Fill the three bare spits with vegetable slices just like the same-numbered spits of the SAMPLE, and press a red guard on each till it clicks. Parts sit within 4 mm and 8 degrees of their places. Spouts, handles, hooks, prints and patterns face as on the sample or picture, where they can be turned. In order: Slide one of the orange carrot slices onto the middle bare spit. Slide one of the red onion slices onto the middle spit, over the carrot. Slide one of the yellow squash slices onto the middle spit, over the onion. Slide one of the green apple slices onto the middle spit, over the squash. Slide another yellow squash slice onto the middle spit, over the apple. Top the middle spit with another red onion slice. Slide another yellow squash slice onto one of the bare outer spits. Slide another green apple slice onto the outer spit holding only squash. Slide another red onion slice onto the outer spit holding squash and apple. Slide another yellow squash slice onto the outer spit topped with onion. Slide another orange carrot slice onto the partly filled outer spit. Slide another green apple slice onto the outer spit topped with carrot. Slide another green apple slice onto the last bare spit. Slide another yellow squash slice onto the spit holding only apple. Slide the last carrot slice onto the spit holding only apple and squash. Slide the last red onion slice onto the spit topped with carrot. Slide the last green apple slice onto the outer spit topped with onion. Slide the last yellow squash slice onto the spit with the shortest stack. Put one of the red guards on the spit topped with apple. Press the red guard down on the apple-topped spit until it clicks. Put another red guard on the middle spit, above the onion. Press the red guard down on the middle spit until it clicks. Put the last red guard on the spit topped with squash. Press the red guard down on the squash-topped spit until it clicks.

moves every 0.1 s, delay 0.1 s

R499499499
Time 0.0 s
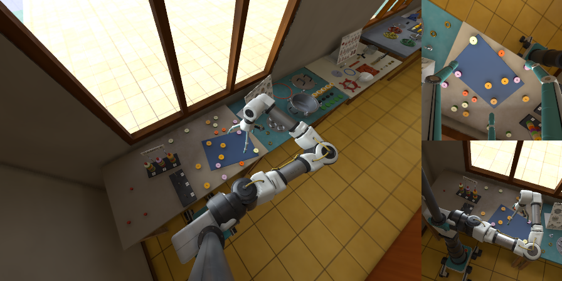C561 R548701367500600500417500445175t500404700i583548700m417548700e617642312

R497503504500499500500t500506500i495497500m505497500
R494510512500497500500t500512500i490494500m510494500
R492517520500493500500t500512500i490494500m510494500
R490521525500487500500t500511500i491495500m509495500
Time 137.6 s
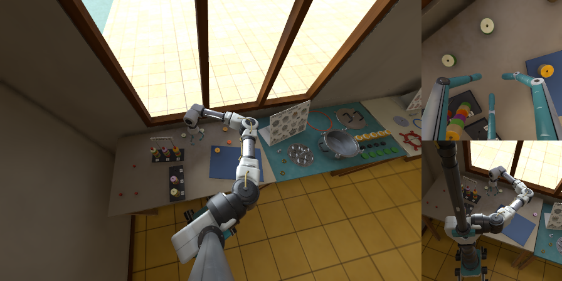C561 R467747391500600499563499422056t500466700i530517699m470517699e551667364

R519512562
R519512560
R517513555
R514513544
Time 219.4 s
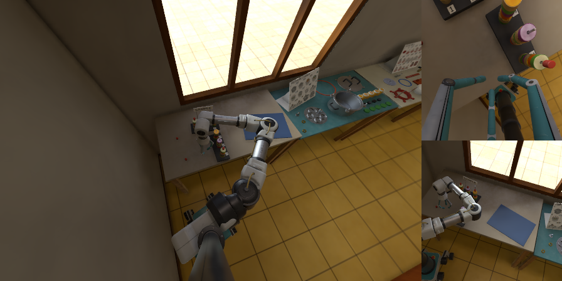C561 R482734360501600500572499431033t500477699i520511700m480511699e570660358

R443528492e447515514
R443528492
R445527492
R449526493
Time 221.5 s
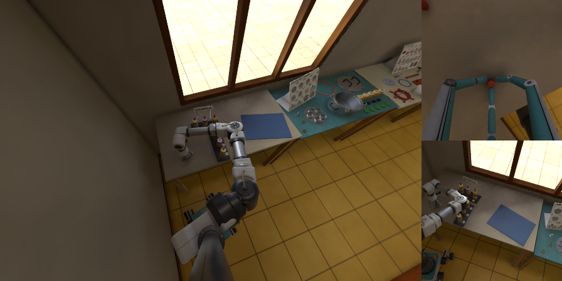C561 R446766356500600500572500431023t500482700i515509699m485509699e533677364

Rt500502499
Rt500504498i493496498m508495498
Rt500505498m507496498
R500497499t500506498i492496497m507495497
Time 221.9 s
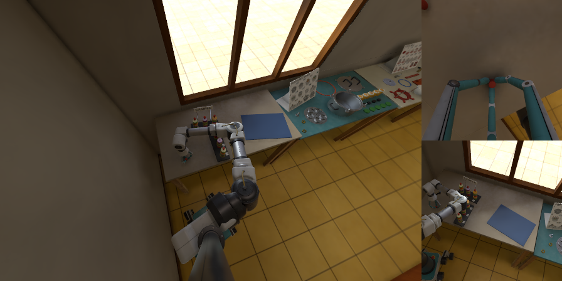C561 R446766356500600500572500431015t500487699i512507700m487508700e533677364

R503487500t500506498i491495497m509495497
R509476502t500507498i491495496m510494496
R523467508
R537466514i490495496
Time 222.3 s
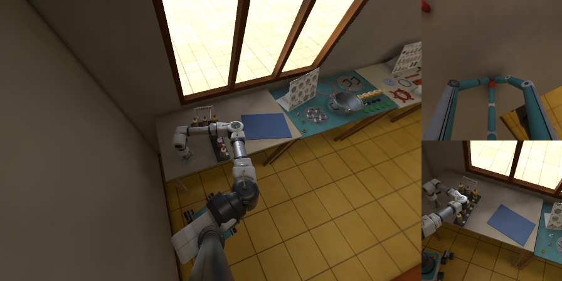C561 R447763356500600500572500431013t500488699i511506699m488507700e535676364

R546466518
R550469520
R551470520
R551470521e553480489
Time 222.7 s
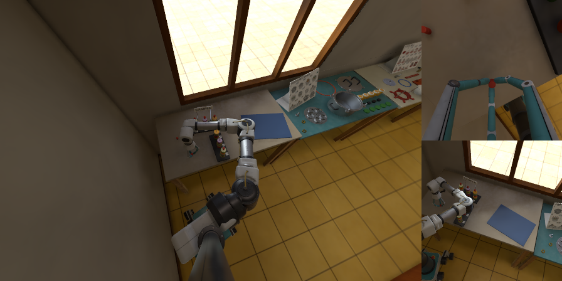C561 R462752363500600500572500431013t500488699i511506699m488507699e550669364

R551470520e552480486
R551470521e549480484
R551470520
R551471521
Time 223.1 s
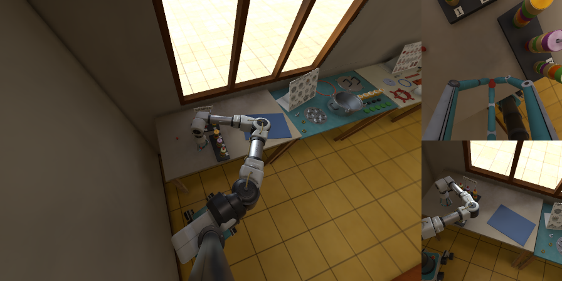C561 R479742370499600500572501431013t500488699i511506699m488507699e568662359

R551470521
R551471520
R549472519
R545475518
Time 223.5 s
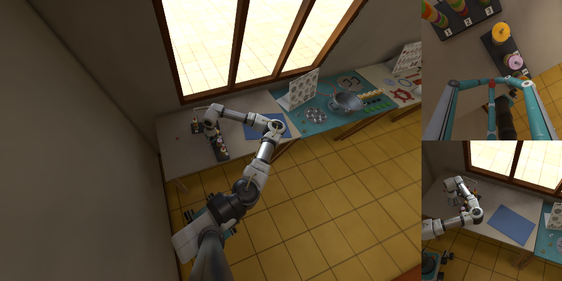C561 R498732378500600500572500431013t500488699i511506699m488507699e583657352

R538481515
R529488511
R517497505i491495497m510493496
R507504502
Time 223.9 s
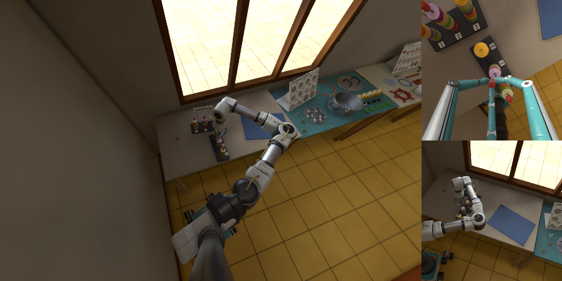C561 R512725384500600500572500431013t500488699i511506699m488507699e592654345

R501507500
R499506499
R499504498i490494496m512494495
R499502498
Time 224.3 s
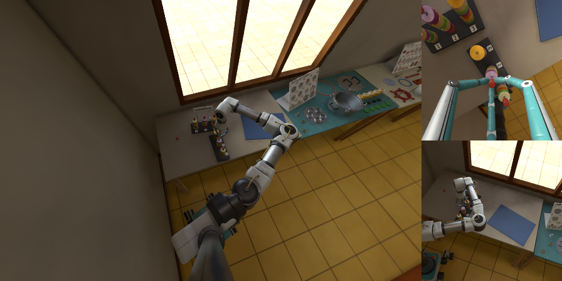C561 R513727385500600500572500431013t500488699i511506699m488506699e592655344

Ri489494496m512493495
Rt500508498
hold
R500499498t500508497
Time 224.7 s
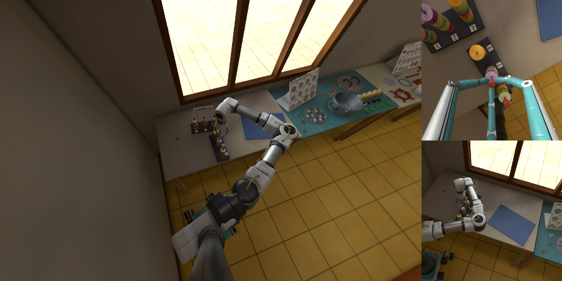C561 R513728385500600500572500431013t500488699i512506699m488506699e592655344

Ri488494495m512493495
Rt500509497m513493495
R500501499i487493495
R499504499m513492494
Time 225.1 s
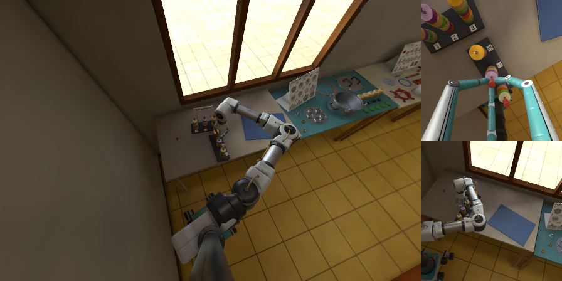C561 R513728385500600500572500431013t500488699i511506699m488506699e592655344

R499506499m514492494
R499506498
R500506498
R500506498
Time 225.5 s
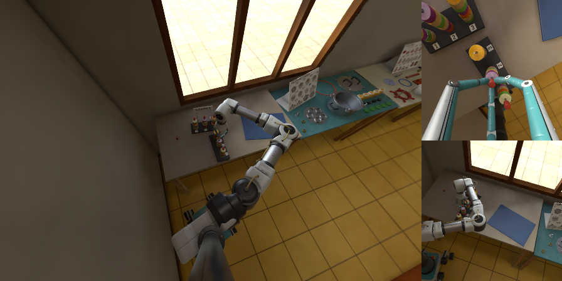C561 R513730385500600500572500431013t500488699i511506699m488506699e592655345

R500504499
hold
hold
hold
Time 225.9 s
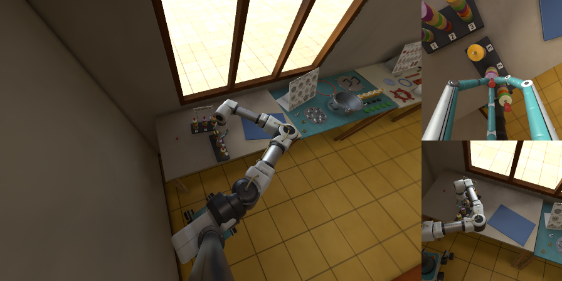C561 R513732385500600500572500431013t500488699i511506699m488506699e592656344

R500499498t500504499i493497498m507496498
Rt500501500i499500500m500500501
Rt500499500i501500500m499500500
R499499499t500498500i501501500m499501500
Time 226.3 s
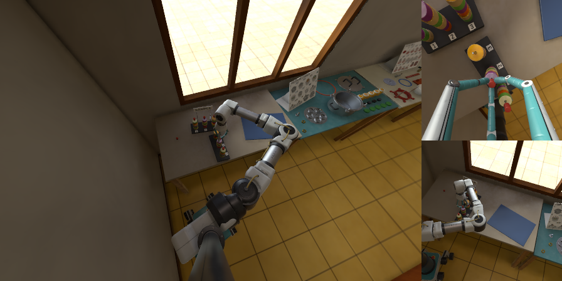C561 R514732385500600500572500431015t500487699i512507699m487507700e592656344

Rt500498500i502501500m499501499
Rt500498500m498501500
hold
R500499498t500498500i501501500m499501500
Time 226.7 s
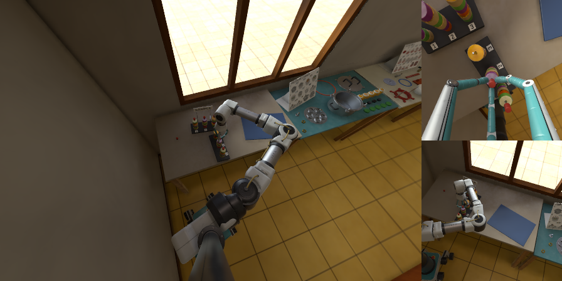C561 R513732385500600500572500431021t500484699i514508699m484508700e592656345

Rt500498500i501501500
R500498498i501501500
R500495498
R500493498
R500491498t500504500i496498500m504498500
R500491498
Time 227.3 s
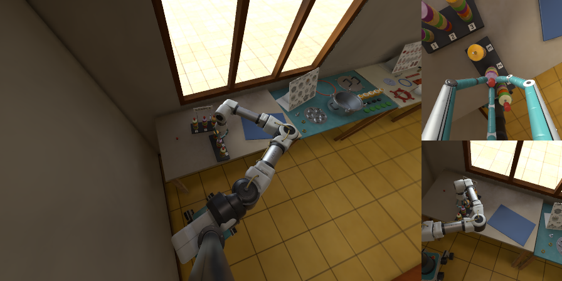C561 R514731385500600500572500431022t500482699i515509699m484509699e593656344

R500492498t500504500i496498500m504498500
R499494498t500504500i496498500m504498500
Rt500504500i496498500m504498500
Rt500504500i496497500m504498500
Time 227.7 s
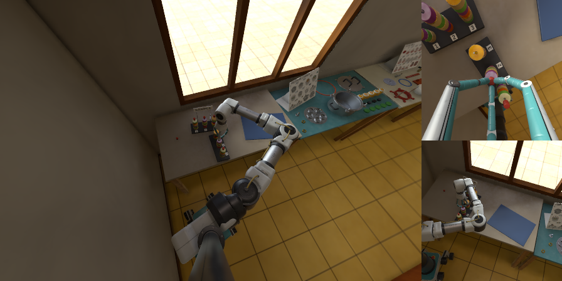C561 R514729385500600500572500431010t500489699i510506699m490506699e593655344

R500499499t500504500i496497500m504498500
R500500499t500504500i496497500m504498500
R500501498t500504500i496498500m504498500
R500503498t500501500i499500500m501500500
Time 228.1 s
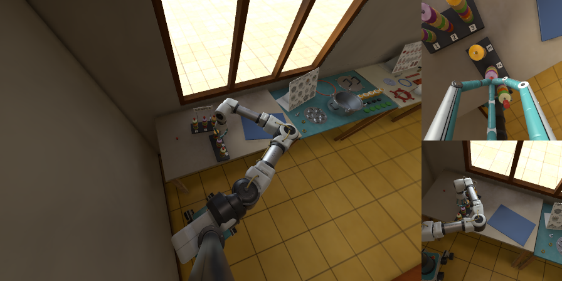C561 R513729385500600500572500431001t500493700i506503700m494503700e592655344

R500506498t500505498i493496497m507496497
R500509499
R500511499t500507498i490495497m509495497
R500514498t500513495i484491493m515491493
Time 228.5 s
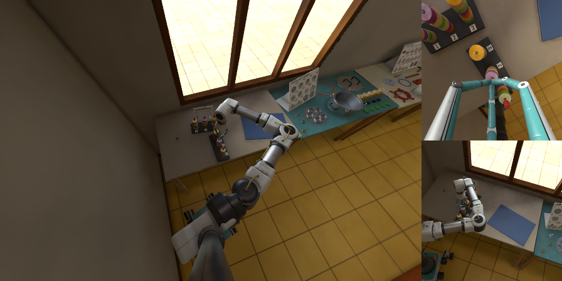C561 R513729386500600501572501431000t500494699i505502698m496503698e593655345

R500516498t500516494i481489492m518489492
R501517499t500517493i480489491m519489491
R501517499m520489491
hold
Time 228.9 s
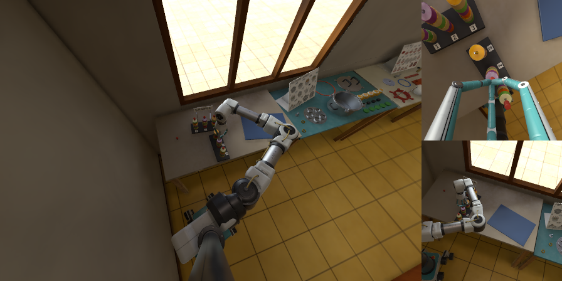C561 R513730387499600501572501431000t500494699i504502697m496502697e593656346

Rm520489492
hold
hold
R501513498t500515494i481490493m518490493
R501509498t500514495i482490494m517490494
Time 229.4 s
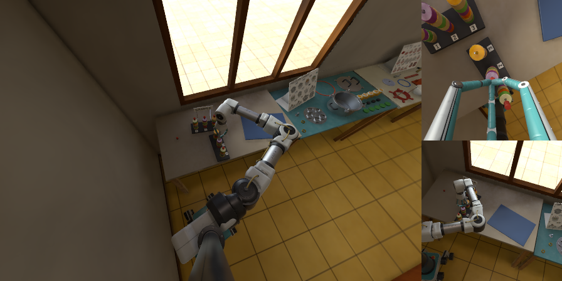C561 R514730387499600501572501431000t500494699i504502697m496502697e593656347

R501505499t500508496i489494496m510494496
R501502498t500496499i502502500m497502500
R501500498t500488501i511507502m489507502
R500499498t500488501i512508502m488508502
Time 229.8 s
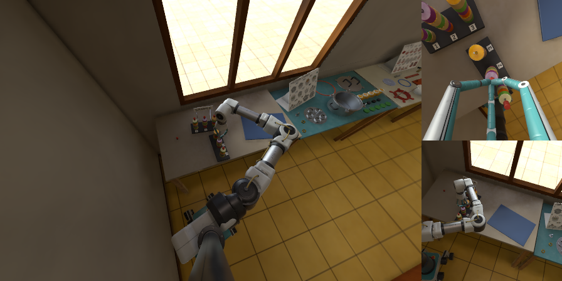C561 R514730386500600500572500431000t500491698i505502697m495502697e593656345

R500498498i512508503m488508503
Rt500498500
Ri501501500m499501500
R499500498
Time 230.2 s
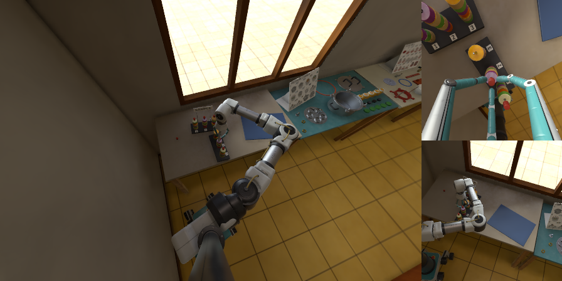C561 R514730385500600500572500431027t500481699i517510700m482510700e593655344

R499503498
R499506498t500502500i498499500m502499500
R500507498t500504500i496498500m504498500
R500506498t500504500i496498500m504498500
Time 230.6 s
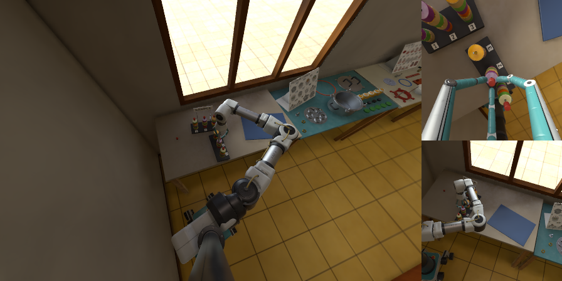C561 R513731385500600500572500431023t500482699i515509699m484509699e592656344

Rt500501499i498498499m502499499
Rt500506498i493495497m507496497
Rt500509497i489493496m512493496
Rt500507498i491495497m510494497
Rt500505499m508495498
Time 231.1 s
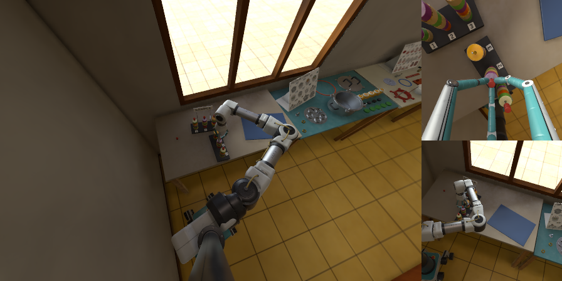C561 R514733385500600500572500431013t500487698i511506698m488507699e593656344

Rm508495497
R499497499t500506498m509495497
R499496499t500506498
hold
Rt500507498i490495497m510494496
Rt500508498i489494496m512493495
Ri488493495m513493495
Rt500508497
Rt500504499i494496498m507496498
R500499498t500499500i500500501m500499500
Ri501501500m499500500
Rt500498500i501501500m499501500
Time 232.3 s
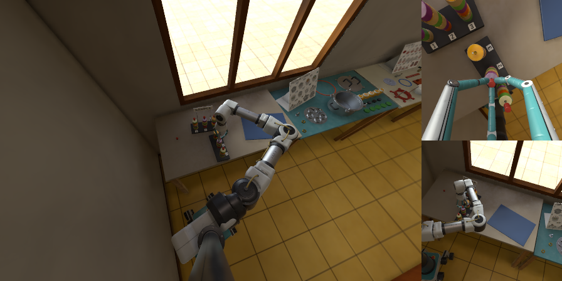C561 R513732385500600500572500431015t500486699i512507700m487507699e592656344

Rt500498499i502501499m498501499
Rt500498500
Ri502501500m499501500
Rt500498501i502501501m499501501
R499491499t500494501i506503501m495503501
R498478499
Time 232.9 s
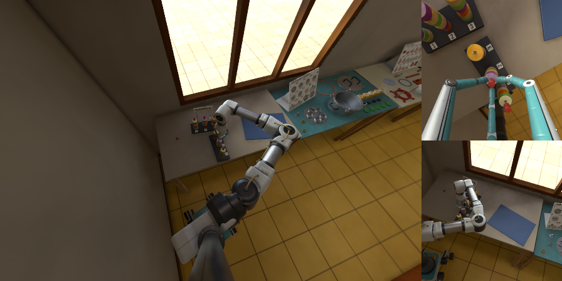C561 R514732385500600500572500431022t500483699i515509699m485509699e593656344

R485471502t500496500e492492508
R465475505t500498500e474497520
R447487510e459500530
R437502512
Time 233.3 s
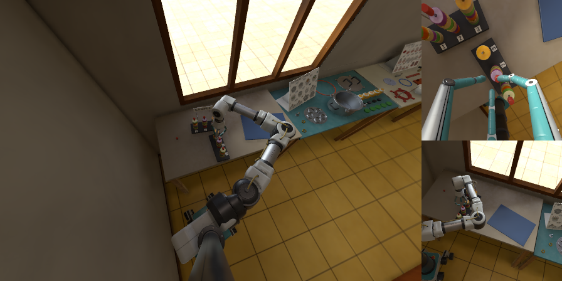C561 R506724387500600500572500431033t500477699i520511700m481512700e588654348

R435513513
R436519512
R437522512
R437523512
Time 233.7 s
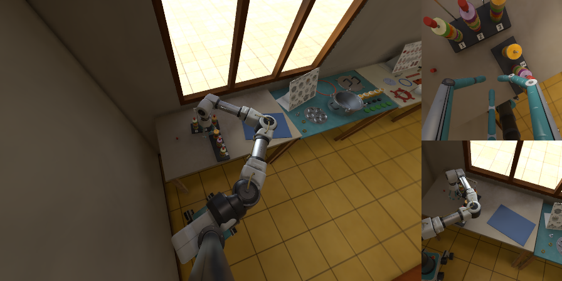C561 R485728391500600499572499431033t500477699i520511700m480512700e570656359

R437523512
R438523512
R438523512
R438523512
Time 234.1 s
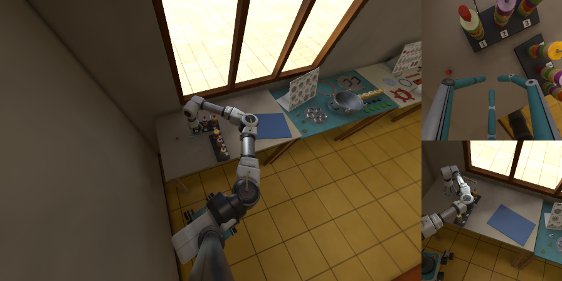C561 R463737396501600499572499431033t500477699i520511700m480512700e549661365

R437523512
R437523512
R439522512
R441521512
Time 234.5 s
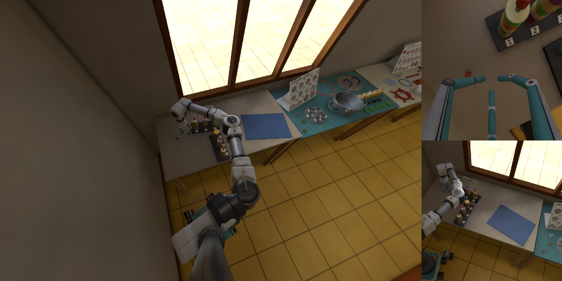C561 R441746401501600499572499431033t500477699i520511700m480512700e525665366

R450520510
R462519507
R477517504
R489514501
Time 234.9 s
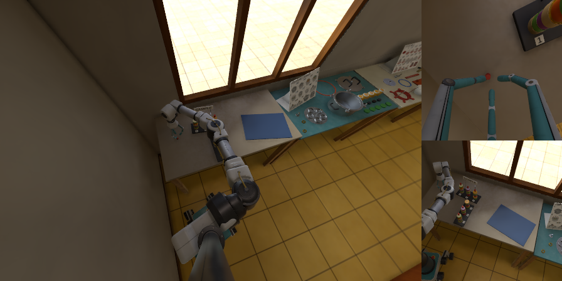C561 R425753405501600499572499431033t500477699i520511700m480512700e504668361

R497510500
R500506499
R500503498
hold
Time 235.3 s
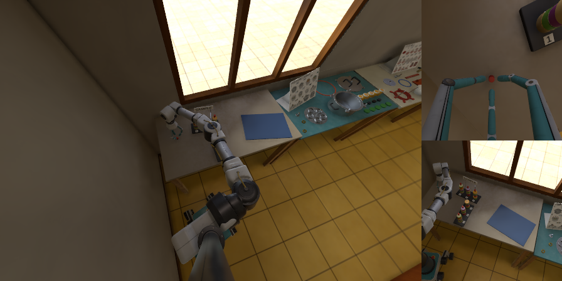C561 R423757406500600500572500431033t500477699i520511700m480512700e499670360

hold
hold
hold
R500507497t500502499i496498499m503498499
R500516496t500507498i491495497m509495497
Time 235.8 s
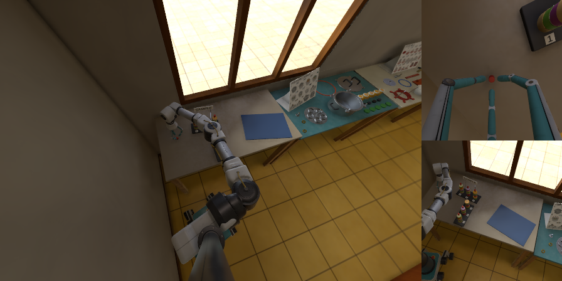C561 R423758405500600500572500431033t500477699i519511700m481512700e499671360

R500521496t500501500i498499500m502498500
R500518497t500504500i495497499m505497499
R500512498t500501502i499500502m500500502
R500507498t500507501i498499501m502499501
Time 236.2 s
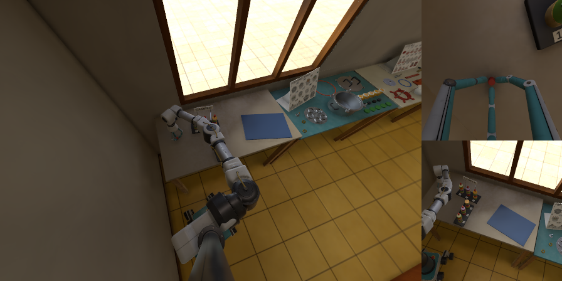C561 R423764405500600500572500431019t500482699i513508698m487508698e498674358

Rt500504500i498499501m502499501
Rt500502500i499499500m501500500
Rt500504498i494496498m506497498
Rt500508497i489494496m510494496
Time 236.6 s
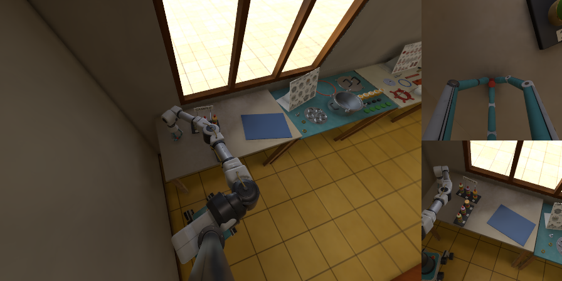C561 R423766405500600500572500431016t500486700i512507700m488507700e498675358

hold
R501497499i490494496m510494496
R505487499t500507498i490494496
R511476499
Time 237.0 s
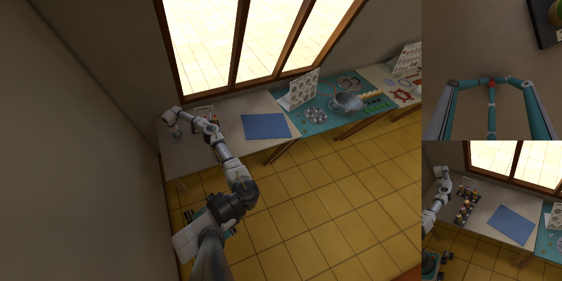C561 R423766405500600500572500431013t500487699i511507699m489507699e498675358

R526468499
R541467498
R552469499
R556472498
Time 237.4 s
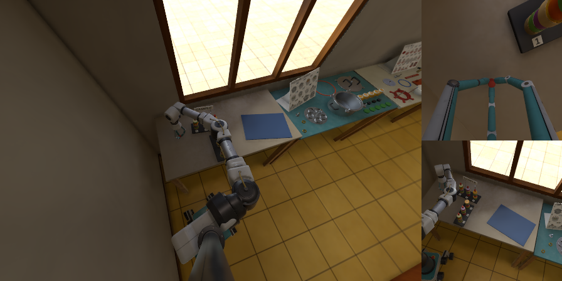C561 R433756405500600501572501431013t500487699i511507699m489507699e509671363

R557473499i489493496m511493496
R557473499
R557473499
R557473498
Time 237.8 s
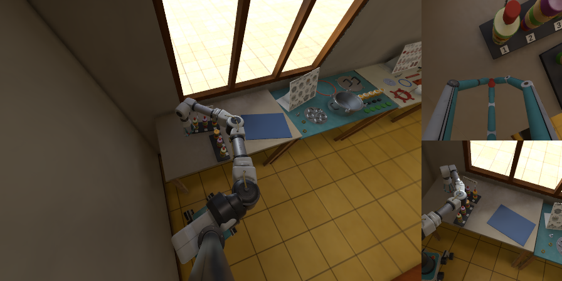C561 R453747405500600501572501431013t500487699i511506699m489506699e531666366

R557473498
R557473498
R557474499
R557474499
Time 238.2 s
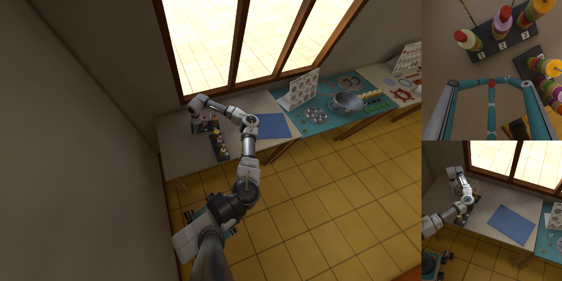C561 R473738405500600501572501431013t500487699i511506699m489506699e550662365

R557474499
R557473498
R555475498e542487483
R550477499
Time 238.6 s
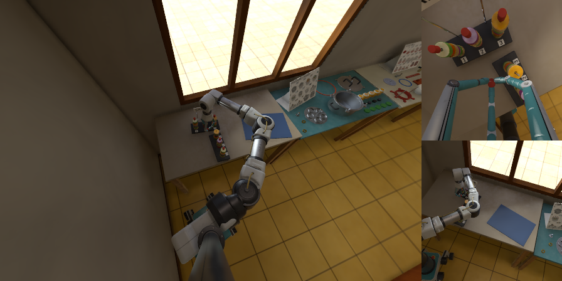C561 R493729405500600500572501431013t500487699i511506699m489506699e568658360

R541484499
R531490498
R518499499
R508504499
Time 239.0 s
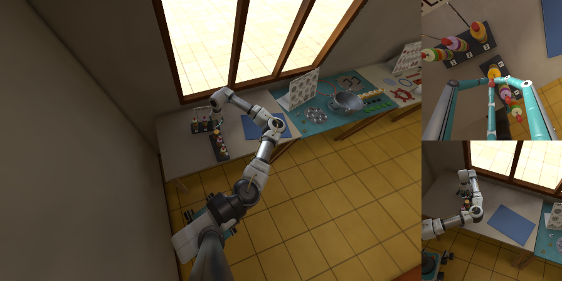C561 R507724405500600500572500431013t500487699i511506699m489506699e579655354

R501507499
R500506499
R500504498
R500502498
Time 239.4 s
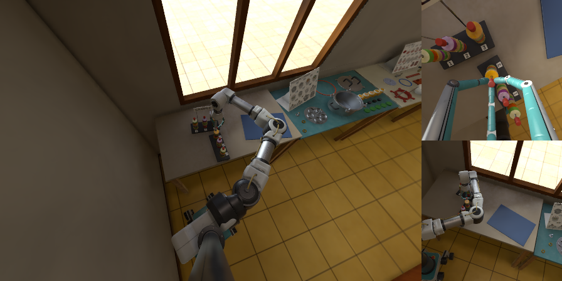C561 R508727405500600500572500431013t500487699i511506699m489506699e580655353

hold
hold
hold
R499502498
R499504498
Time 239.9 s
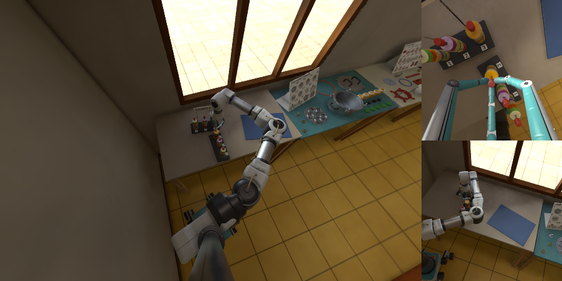C561 R508727405500600500572500431013t500487699i511506699m489506699e580655353

R499506498
R499506498
R500506498
R500506498
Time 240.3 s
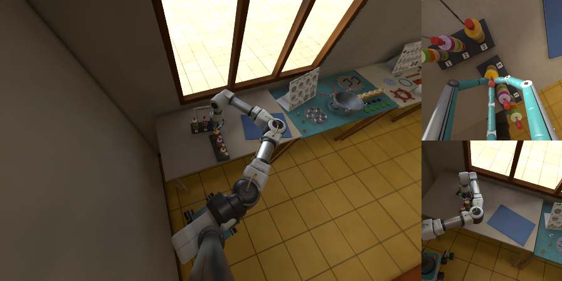C561 R508729405500600500572500431013t500487699i511506699m489506699e580656353

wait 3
R499499498
hold
Rt500505498i491495496m508495497
Rt500502499i497498499m503498499
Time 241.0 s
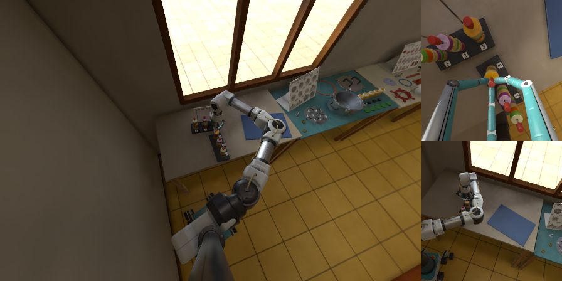C561 R508731405500600500572500431013t500487699i511506699m489506699e580657353

Rt500499500i501500500m499500500
Rt500499500i501501500m499501500
R500499499t500498500i501501500m498501500
Rt500498500i502501500m498501500
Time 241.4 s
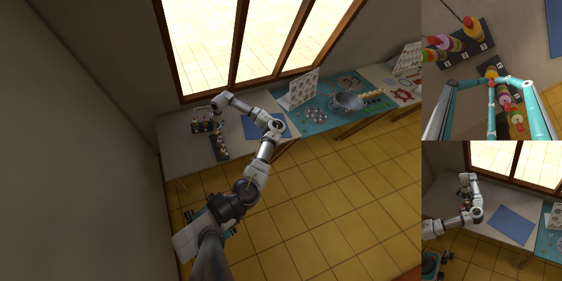C561 R508731405500600500572500431016t500486699i512507699m487507699e580657353

hold
Rt500499500i502501500m499501500
Rt500499500m499501500
R499498498i501501500
R499497498
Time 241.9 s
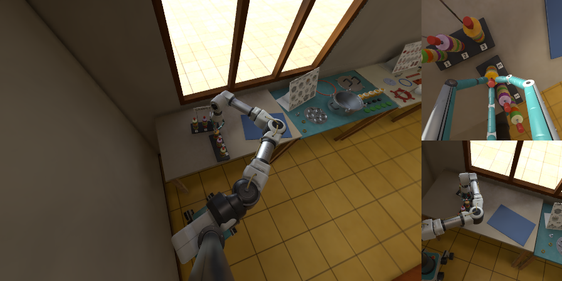C561 R508732405500600500572500431022t500483699i515508699m485509699e580657353

R499494498
R500492498t500501501i498499500m502499500
R500491499t500503501i496497500m504498500
R500491499t500504500
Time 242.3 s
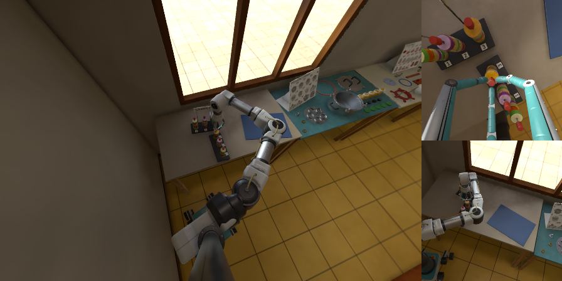C561 R508730405500600500572500431020t500483700i514508699m486508699e580656353

Rt500506500i496498500m504498500
R499495498t500505500i495498500m504498500
Rt500505500i496498500m504498500
R500498498t500505500i496497500m504498500
